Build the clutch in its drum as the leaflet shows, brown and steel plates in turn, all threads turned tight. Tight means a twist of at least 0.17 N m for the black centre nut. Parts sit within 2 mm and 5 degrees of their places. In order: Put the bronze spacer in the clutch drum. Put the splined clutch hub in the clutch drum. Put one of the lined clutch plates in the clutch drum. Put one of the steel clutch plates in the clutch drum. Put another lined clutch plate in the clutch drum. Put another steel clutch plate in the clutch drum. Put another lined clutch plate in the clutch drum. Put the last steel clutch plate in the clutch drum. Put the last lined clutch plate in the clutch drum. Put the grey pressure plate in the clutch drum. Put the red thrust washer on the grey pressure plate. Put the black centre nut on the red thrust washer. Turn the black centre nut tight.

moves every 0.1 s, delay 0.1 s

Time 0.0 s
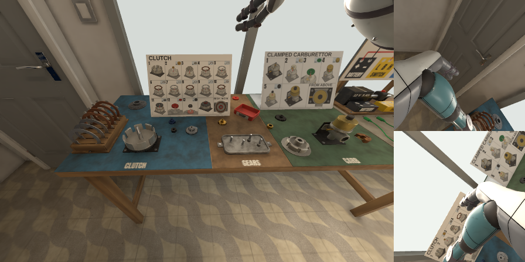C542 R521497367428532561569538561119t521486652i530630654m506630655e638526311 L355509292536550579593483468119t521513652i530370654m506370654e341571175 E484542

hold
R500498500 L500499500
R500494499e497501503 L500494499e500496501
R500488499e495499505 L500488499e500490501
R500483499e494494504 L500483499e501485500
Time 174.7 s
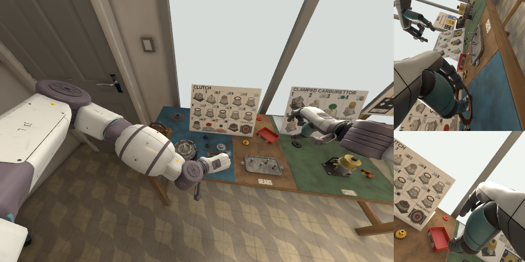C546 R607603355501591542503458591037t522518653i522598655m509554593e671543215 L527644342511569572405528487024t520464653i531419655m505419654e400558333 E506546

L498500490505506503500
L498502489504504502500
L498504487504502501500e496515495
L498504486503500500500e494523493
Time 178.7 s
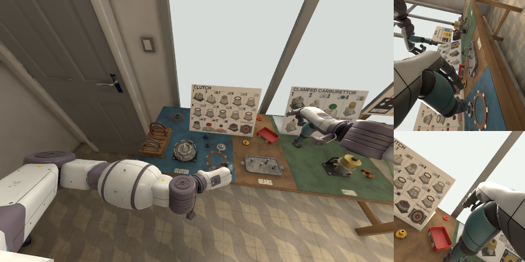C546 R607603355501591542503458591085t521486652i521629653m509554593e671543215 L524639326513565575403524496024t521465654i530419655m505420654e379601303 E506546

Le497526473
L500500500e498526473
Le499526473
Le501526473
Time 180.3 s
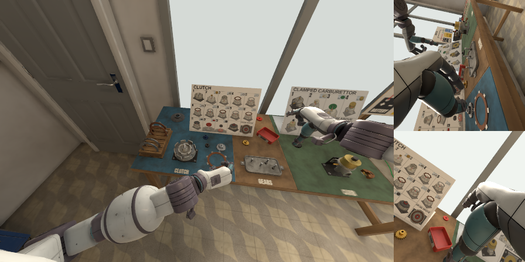C546 R607603355501591542503458591085t521486652i521629653m509554593e671543215 L524639326513565575403524497024t521465654i530419655m505420654e387640257 E506546

L500499501e520519467
Le522518466
Le523517466
Le525516466
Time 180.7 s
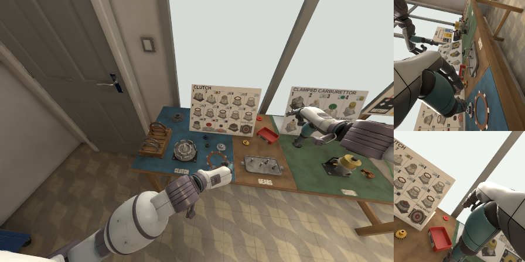C546 R607603355501591542503458591085t521486652i521629653m509554593e671543215 L524639326513565575403524497024t521465654i530419655m505420654e395648244 E506546

Le525515468
hold
hold
hold
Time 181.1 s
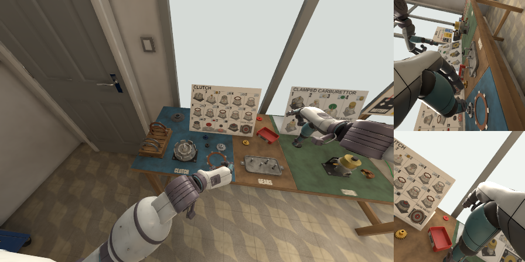C546 R607603355501591542503458591085t521486652i521629653m509554593e671543215 L524639326513565575403524497024t521465654i530419655m505420654e404653233 E506546

L500500501500500499500
hold
hold
hold
hold
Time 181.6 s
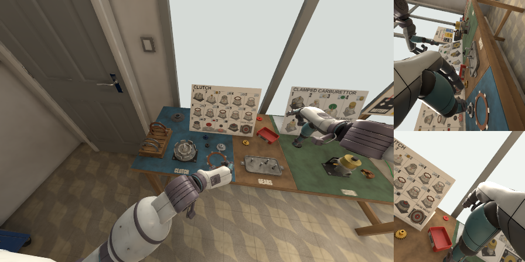C546 R607603355501591542503458591085t521486652i521629653m509554593e671543215 L525639326514564575403524497024t521465654i530419655m505420654e403653233 E506546

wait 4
R495494499499498499500t500509502i500497501 L498489510500499500500t500495500i500504500m501504500
R488490498498495499500t500513502i500494502 L496478521499499500500t500494500i500506500m501505500e508500525
R479498497497493499500t500515501i500491501 L495468532498499499500i500506500m500505500e510498539
R473512495495491498500t500512500i500489501 L493465537498498499500t501493498i500505499m500502499e509495546
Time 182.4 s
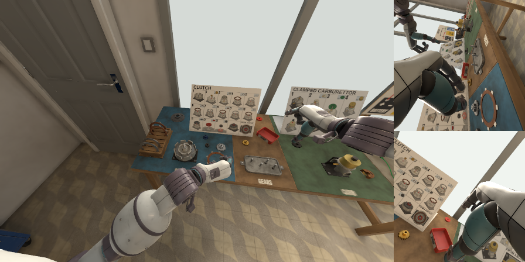C546 R604601355500591541499459591072t521497654i521625654m509554593e671543216 L524633332513565575403525496016t521460654i530424655m506424655e405653238 E506546

R471520495494490498500t500510500i500490500 L488463538498498499500t500499500i500501500m500501500e504491548
R470520495495489498500t500509500i500490500 L481463536497498498500
R469520494495489498500t500509496i500490500 L471468531497497498500
R469519493495490498500t501510488i500490496 L461473526497497498500
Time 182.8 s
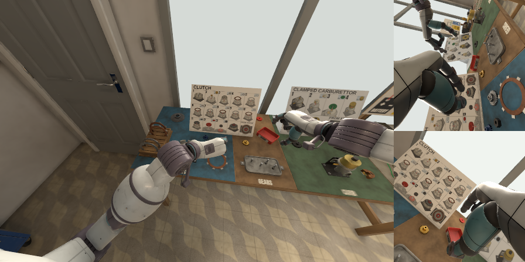C546 R591609352498594534484466593052t522510653i522610655m509554593e670543222 L517618347512567573404527492012t521458653i530426655m506425654e406649256 E506546

R469519494494490499500t502510484i501490491 L454480520497497498500
R469519494494489499500t502507487i502490486 L450483517497496497500e462482501
R469520494494489498500t501507491i502491485e495498526 L448486515496496497500e462482495
R470520494495490498500t500508495i502491490e494497528 L448487514496497498500e461480493
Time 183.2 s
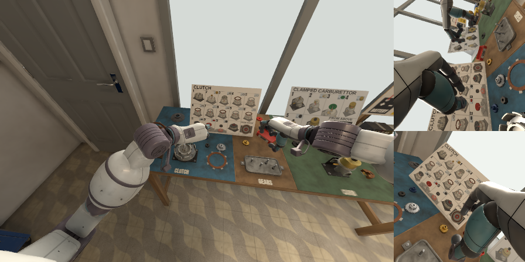C546 R578617349496597526469474592032t524522637i523595642m509554593e669543231 L498610355511570570406530486012t521458654i530426655m506425655e393642262 E506546

R470519495495490498500t500510497i502491495 L448487514497497498500
R470520495494490498500i501491499 L448488514497496498500
R469520494494490498500i501495500 L448488514497496498500
R469520494495489498500t500501500i500495500 L448487514496496498500e466476490
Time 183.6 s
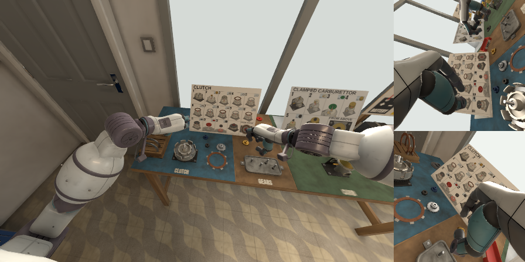C546 R566625347496598518456482588016t524533633i525584635m509554593e667543243 L477604360510573567407532480012t521458654i530426655m506425655e377633259 E506546

R469520494495489499500i500496500 L449487514496497498500e470478489
R469520494494490499500t500501500 L453488513497497498500
R469520494494490498500t500503500i500499500e485497536 L464491510498497499500
R469520494495490498500t500501500i500498500e483497537 L476495506
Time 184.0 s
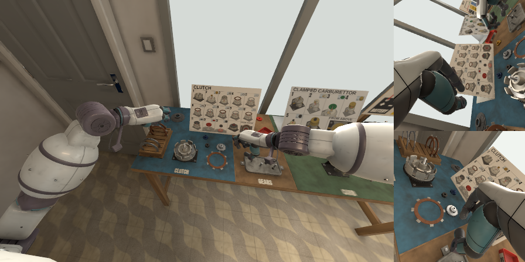C546 R553634344496599509443490581012t524534633i526580635m509554593e662543256 L456599366510576564409533474012t521458654i530426655m506425655e364623254 E506546

R469519495495490498500t501503499i501496499m500500498 L488497504499499500500
R471521495494490498500t500501500i500501500m500500501
R475524496496491499500t500501500i500502500m500500501
R481528496497493499500
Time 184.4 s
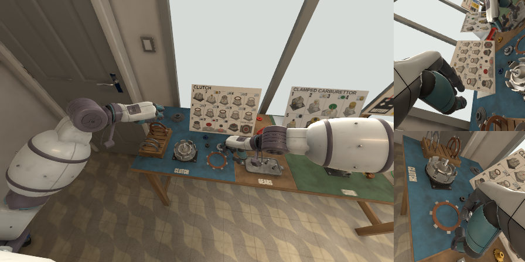C546 R541642341499600502431498572009t524536633i526579635m509554592e655543271 L452598367509577563410533473012t521458654i530426655m506425655e360620253 E506546

R490527497
R497521499
R501513500
hold
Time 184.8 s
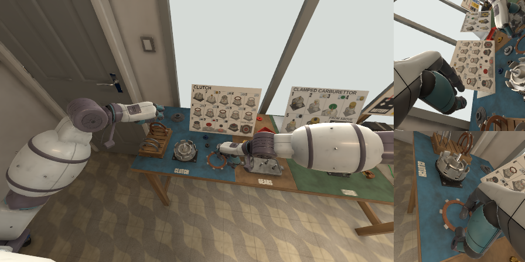C546 R537652340500600500428500569010t524537633i526580635m509554593e650548278 L452598367509577563410533473012t521458654i530426655m506425655e360620253 E506546

hold
hold
R499510503500501499500e496503506
R500519506
